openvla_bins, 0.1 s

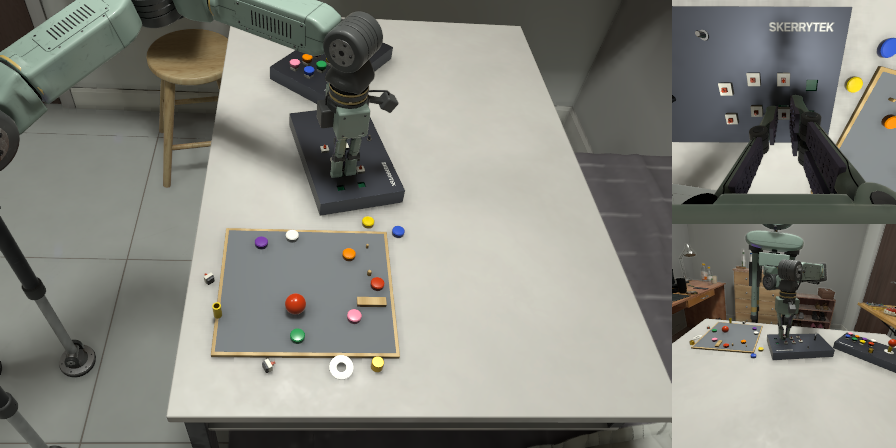R 10 -109 1050, -6 64 76, 26 75 -61, 13. Camera 789, 7 -65 -76

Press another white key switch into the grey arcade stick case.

128 129 129 128 128 128 16
